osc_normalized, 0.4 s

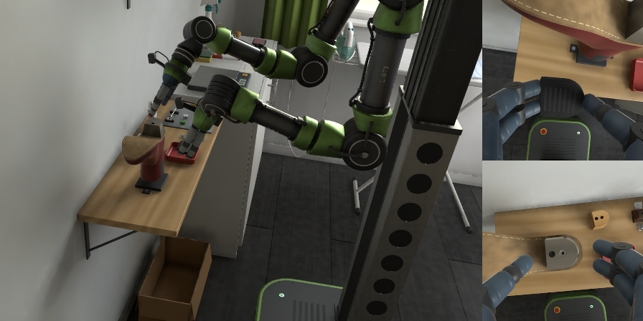R 611 11 1053, 41 -2 -91, -3 -100 1, 65, tips 0 -41 145, 12 40 146, -12 40 146. L 496 131 1005, 39 -9 -92, 2 -99 10, 41, tips 0 29 144, 12 -29 146, -12 -29 146. Camera 278 1272 1674, 5 -86 -52, -99 -12 10

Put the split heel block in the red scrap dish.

[0.000, 0.004, -0.010, 0.000, 0.000, 0.000, -0.03, 0.000, 0.000, 0.000, 0.000, 0.000, 0.000, 0.000, 0.000, 0.000, -0.001, 0.004, -0.001, 0.000, 0.000, 0.000, 0.59, 0.000, 0.000, 0.000, 0.000, 0.000, 0.000, 0.000, 0.000, 0.000]
